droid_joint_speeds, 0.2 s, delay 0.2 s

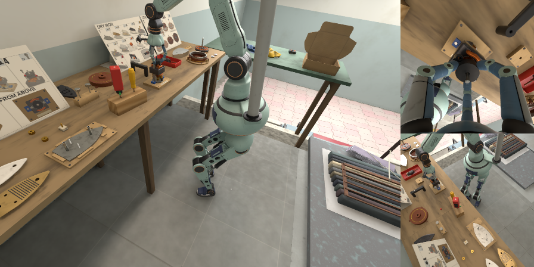R joints 25 14 102 5 55 77, 415 -191 970, 0 0 -100, -25 -97 0, 40, tips 0 -27 146, 24 14 146, -24 14 146. Torso joints 219. Base. Camera 193 950 1412, -7 -75 -66, -99 0 10

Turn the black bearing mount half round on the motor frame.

[0.01, -0.05, -0.04, 0.00, 0.08, 0.00, 0.82, 0.000, 0.000, 0.000, 0.000, 0.000, 0.000, 0.000, 0.000, 0.000, 0.000, 0.000, 0.000, 0.00]
